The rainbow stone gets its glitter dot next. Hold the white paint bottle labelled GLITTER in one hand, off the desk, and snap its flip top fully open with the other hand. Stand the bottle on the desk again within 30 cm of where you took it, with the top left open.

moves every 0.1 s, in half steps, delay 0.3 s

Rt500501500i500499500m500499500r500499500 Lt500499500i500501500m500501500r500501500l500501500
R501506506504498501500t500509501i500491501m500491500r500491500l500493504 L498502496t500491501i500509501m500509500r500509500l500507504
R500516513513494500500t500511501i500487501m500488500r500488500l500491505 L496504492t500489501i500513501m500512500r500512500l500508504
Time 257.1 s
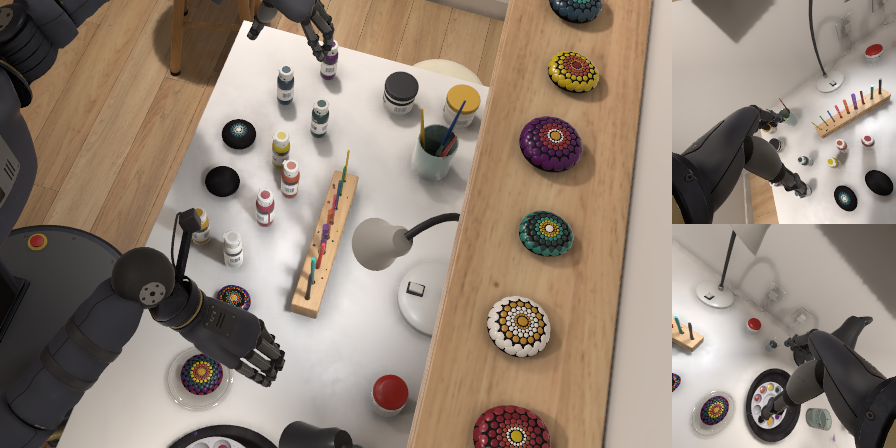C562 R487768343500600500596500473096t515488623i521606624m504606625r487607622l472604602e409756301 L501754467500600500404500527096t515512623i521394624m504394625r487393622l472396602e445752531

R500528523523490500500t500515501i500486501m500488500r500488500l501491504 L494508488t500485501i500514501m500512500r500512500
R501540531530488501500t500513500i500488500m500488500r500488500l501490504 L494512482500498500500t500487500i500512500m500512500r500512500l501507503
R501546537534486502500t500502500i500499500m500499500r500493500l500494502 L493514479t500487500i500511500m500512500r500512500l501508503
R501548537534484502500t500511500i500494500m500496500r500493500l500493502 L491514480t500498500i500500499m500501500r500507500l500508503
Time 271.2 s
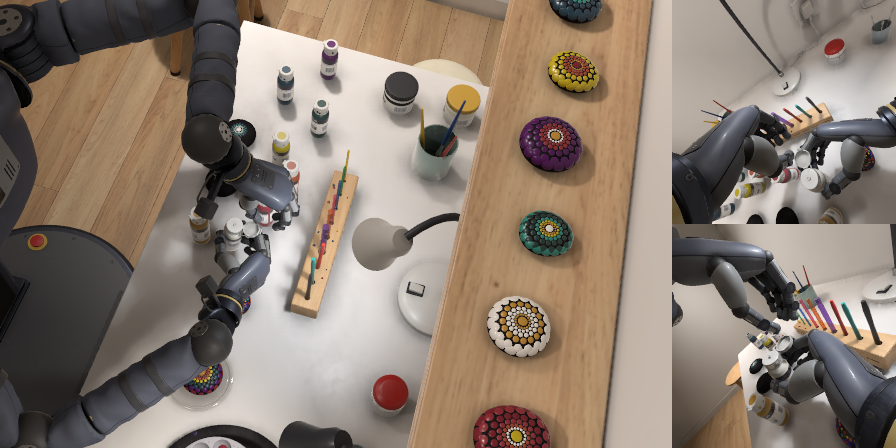C562 R481814411465529589593500537025t516525624i522566625m505566625r487562621l472563609e408819320 L495797410494600502401493512018t515467622i522433626m504436624r488434622l472432609e468756493

hold
hold
hold
hold
R500510500497500498500 L500482503t500508500i500492500m500492500r500492500l500491500
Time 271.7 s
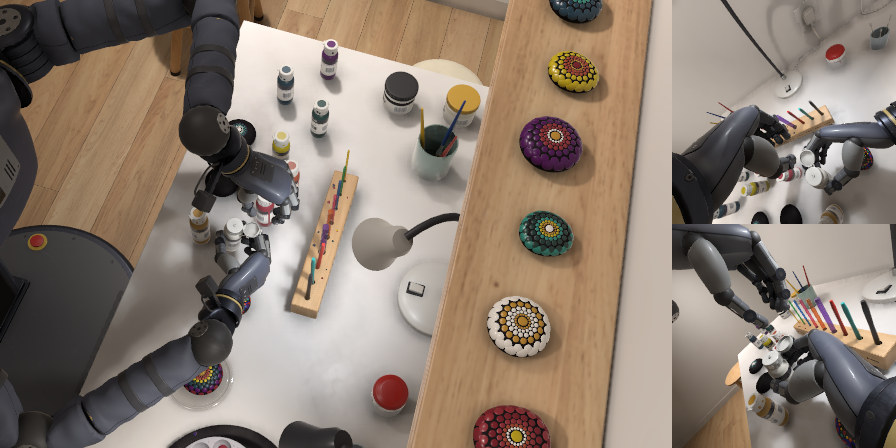C562 R481814411465529589593500537025t516525624i522566625m505565625r487562621l472563609e408819320 L494794410494600502401493512026t515473624i521433626m504433625r488432622l472431609e468756493

R500522500492500494500t500535486m500485492 L501464511500502497500t500517500i500484500m500485500r500488500l500483501
R497534500486500492500 L503458538500506497500i500484500m500484500r500488500l501486500
R497540500483500489500e498496493 L506466563498510496500r500489500l501493500
R499538504486500489500e498496493 L509472579498512496500l500497499
R500532503489500491500e497498498 L509474582498512496500m500499500l500498500
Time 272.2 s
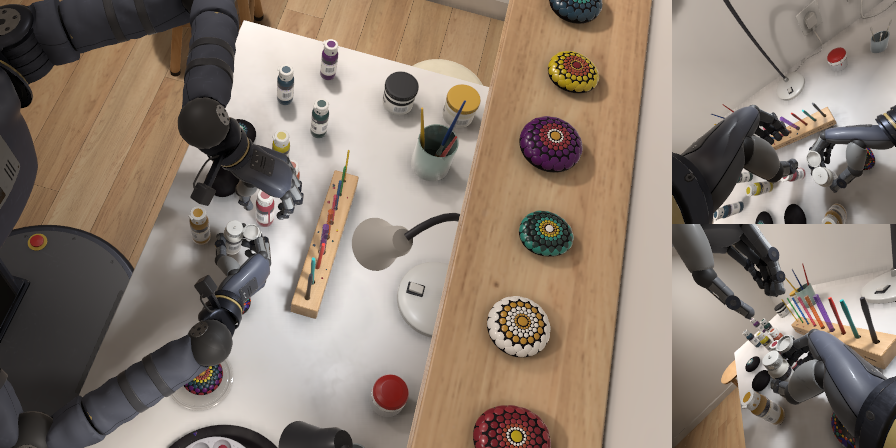C562 R481819410466535587593498537025t516525624i522565625m505565625r487562621l472563609e407820320 L495788413495600502401495514052t514486624i521419626m504420626r488422622l472416610e467754496

R500526500494500495500 L507476572498512496500
R498522499497500498500 L505480561498510496500
R500518500 L505484548500508497500
R500514500 L504488537500506497500
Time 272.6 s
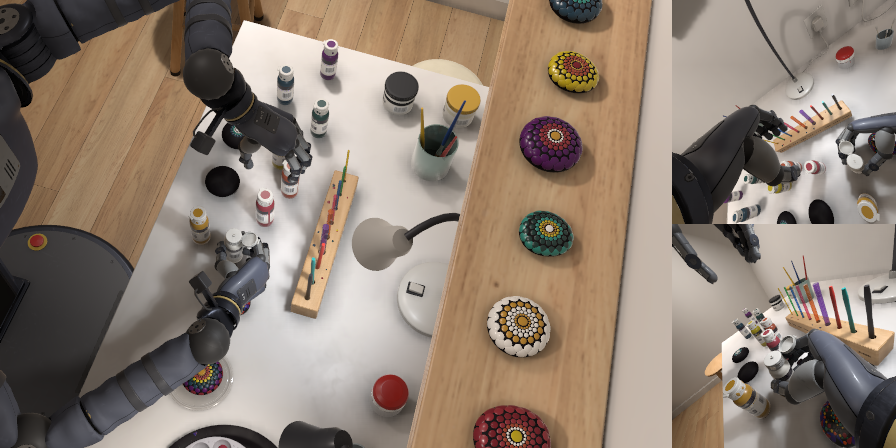C562 R481827411468544584593496537025t516525624i522565625m505565624r487562621l472563609e407819319 L497783429498600501403498523060t514490624i521416626m504416625r487415622l472413609e460755512

R500508500 L502494520
L501498506
hold
hold
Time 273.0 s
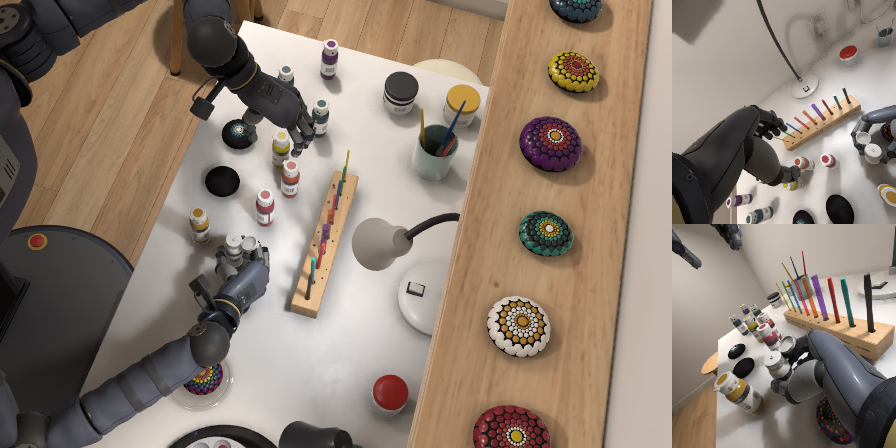C562 R481829411468545584593495538025t516525624i522565625m505565624r487562621l472563609e406821320 L498780437500600500404501527060t514490624i521416626m504416625r487415622l473413609e456756520

Rt499527491i498487496m500489495r501499500
Rt499509498i499496499m500496499r500499500
R498500499t500499500i500501500m500501500r500501500l500501500
Rt500498500i501502500m500502500r500502500l500503500
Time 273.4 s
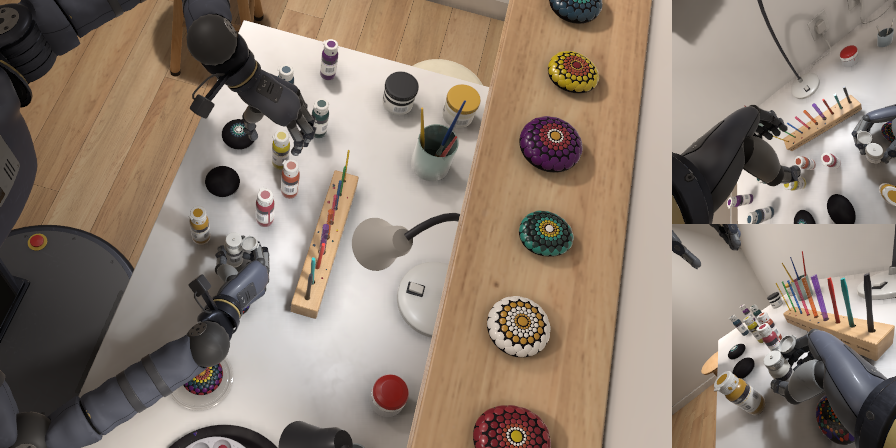C562 R481829411468545584593495538025t516525624i522565625m505566624r487562621l472563609e406821320 L498780437500600500404500527060t514490624i521416626m504416625r487415622l473413609e456756520

Rt500498500i501503500m500503500r500504500l500504500
Rt500497500i500504500m500504500r500505500l500505500
R500500500t499488499i500513500m500512500r500515500l500513500
Rt499488500i499514501m500513501l500515500
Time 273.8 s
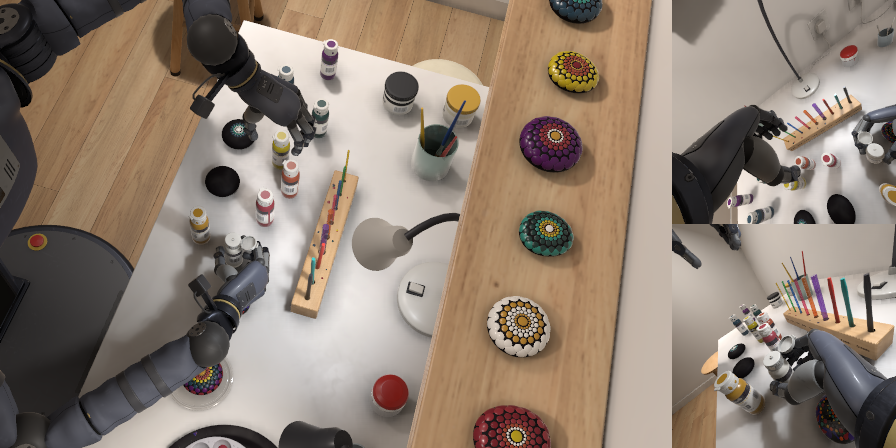C562 R481829411468545584593495538031t516522625i522568625m504568624r488564621l472566609e406821320 L498780437500600500404500527060t514490624i521416626m504416625r487415622l473413609e456756519

Rt499492500i499509501r500512500l501512500
Ri499503500r500506500l501506500
Rr500504500l500504500
hold
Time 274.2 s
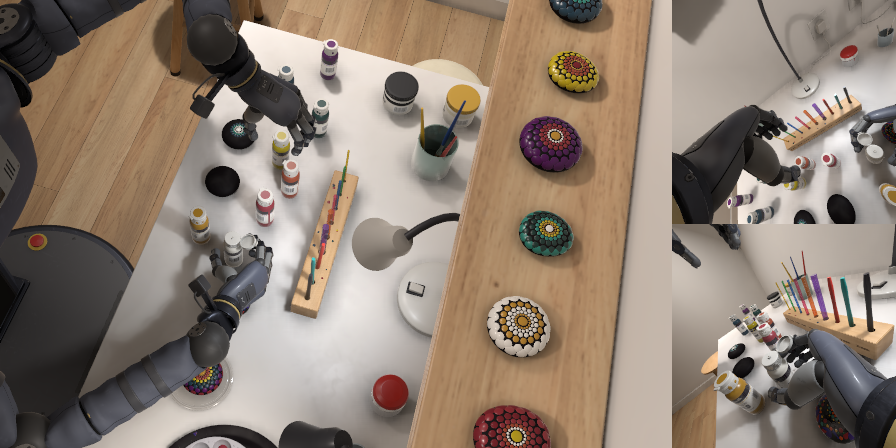C562 R481830411468545584593496538055t515511624i522582626m504581625r487579621l472581609e406821320 L498780437500600500404500527060t514490624i521416626m504416625r487415622l473413609e456756519

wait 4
R501500498
R503498490
R507496478
R513494464
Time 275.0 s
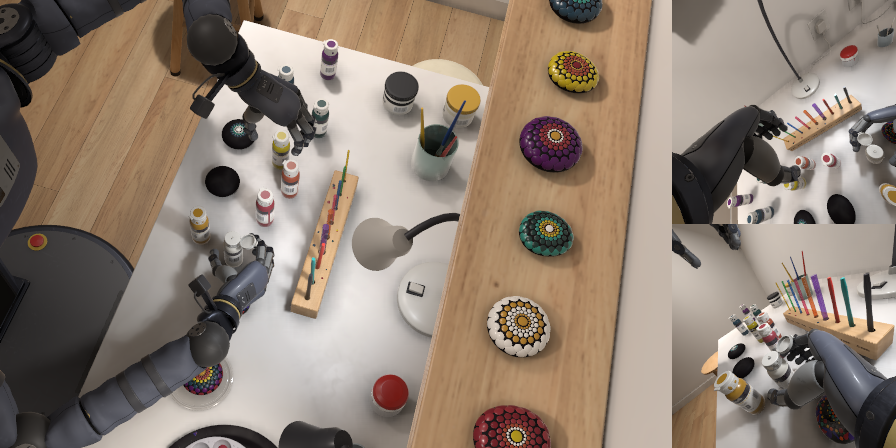C562 R481829411468545584593496538056t515511624i521582625m504582626r487583621l472585609e406821320 L498780437500600500404500527060t514490624i521416626m504416625r487415622l473413609e456756519

R518492455
R521484445
R523474439
R521454445
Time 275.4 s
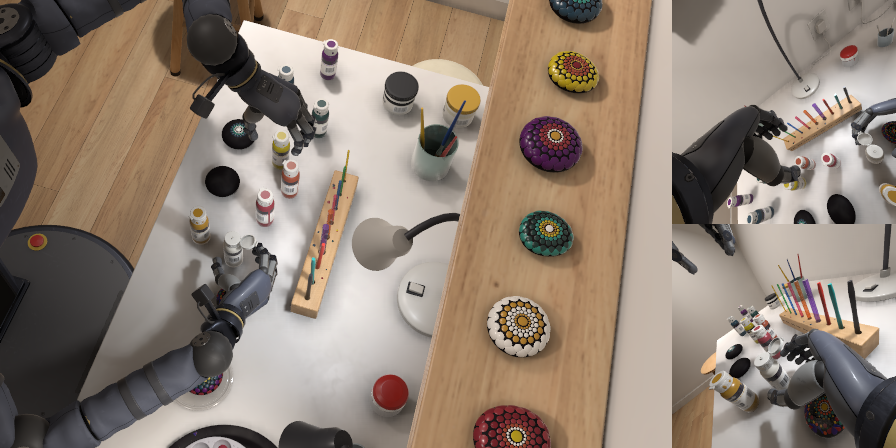C562 R484828404468545584593496537056t515511624i521582625m504582626r487583621l472585609e406819319 L498780437500600500404500527060t514490624i521416626m504416625r487415622l473413609e456756519

R515442458
R510444472
R508456481
R504474488
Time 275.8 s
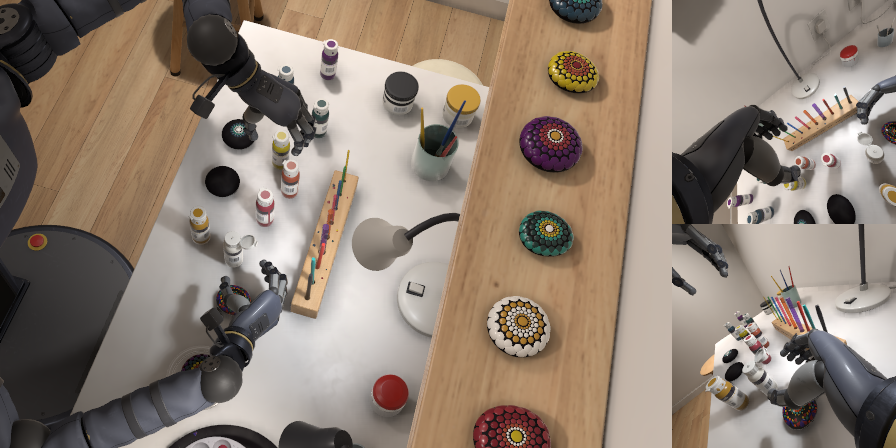C562 R488820393468545584593495537056t515511624i521582625m504582626r487583621l472585609e407815315 L498780437500600500404500527060t514490624i521416626m504416625r487415622l473413609e456756519

hold
hold
hold
hold
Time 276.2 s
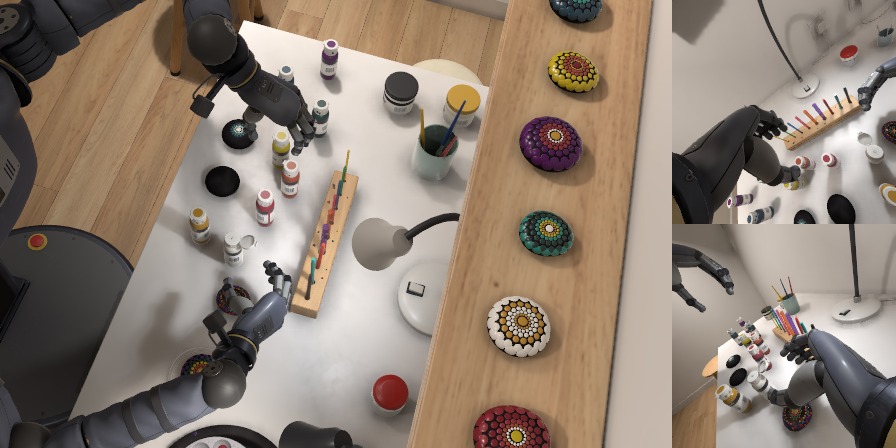C562 R489814390468545584593496537056t515511624i521582625m504582626r487583621l472585609e408812314 L498780437500600500404500527060t514490624i521416626m504416625r487415622l473413609e456756519

hold
hold
hold
hold
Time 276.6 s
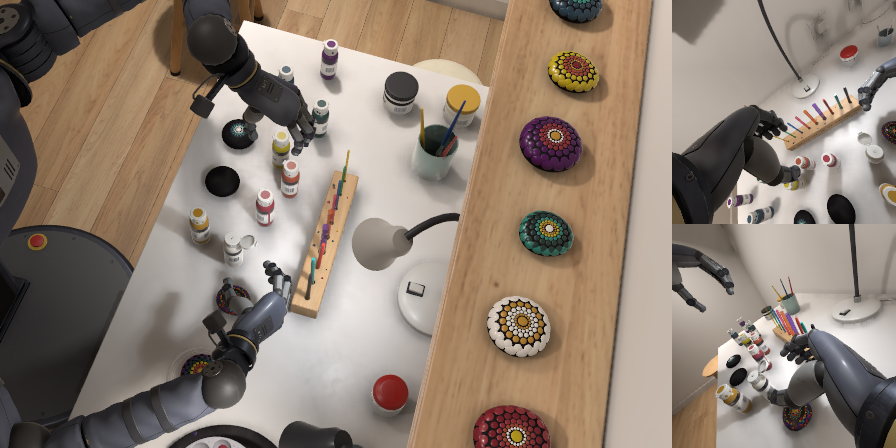C562 R489814390468545584593495537056t515511624i521582625m504582626r487583621l472585609e408812314 L498780437500600500404500527060t514490624i521416626m504416625r487415622l473413609e456756519

hold
hold
hold
hold
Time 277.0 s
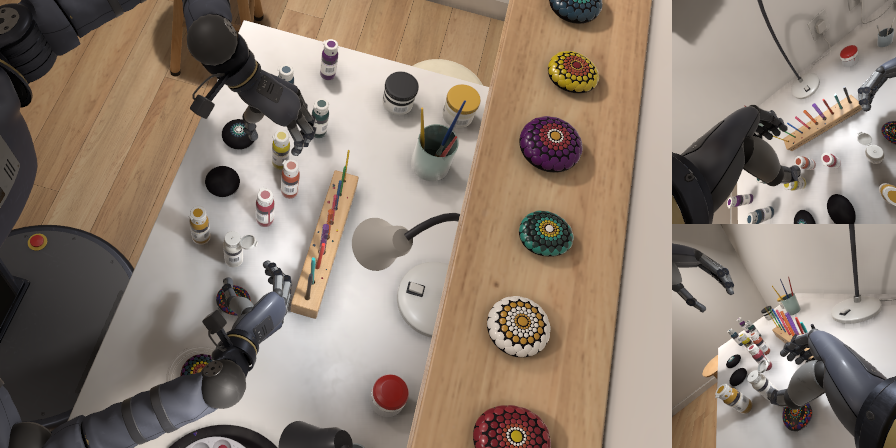C562 R489814390468545584593495537056t515511624i521582625m504582626r487583621l472585609e408812314 L498780437500600500404500527060t514490624i521416626m504416625r487415622l473413609e456756519

done
